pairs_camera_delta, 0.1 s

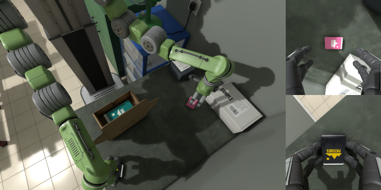R -139 369 689, 5 42 91, 8 -91 42, 51, tips 19 -33 147, 18 34 146, -18 33 147, -18 -34 147. L 301 6 764, 2 45 89, 55 -75 36, 99, tips 18 57 146, 18 -58 147, -18 -58 147, -18 58 147. Base. Camera 799, 2 -42 -91

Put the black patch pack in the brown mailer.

R: position x=+0 y=-3 z=-6 rotation rx=+0.0 ry=+0.1 rz=+0.1 grip=-15 thumb thumb_x=+0 thumb_y=+7 thumb_z=-1 index index_x=+0 index_y=-11 index_z=-2 middle middle_x=+0 middle_y=-11 middle_z=-2 ring ring_x=+0 ring_y=+11 ring_z=-2 | L: position x=+0 y=+0 z=+0 grip=+1 thumb thumb_x=+0 thumb_y=+0 thumb_z=+0 index index_x=+0 index_y=-1 index_z=+0 middle middle_x=+0 middle_y=+0 middle_z=+0 ring ring_x=+0 ring_y=+0 ring_z=+0 | base forward=+0 left=+0 turn_left=+0.0
